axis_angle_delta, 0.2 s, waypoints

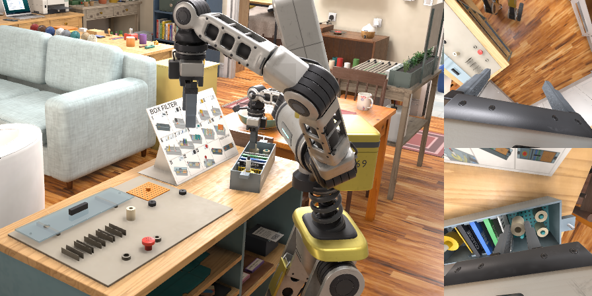R 63 -684 95, 0 0 -100, -36 -93 0, 27. L 392 242 512, 0 0 -100, 0 100 0, 110. Base. Camera 479 1409 878, -13 -93 -35, -99 12 5

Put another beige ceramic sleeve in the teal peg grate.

right position: 0.0 0.1 -0.3; gripper: 0.0
left position: 0.0 0.0 0.0
base: 0.0 0.0 0.0
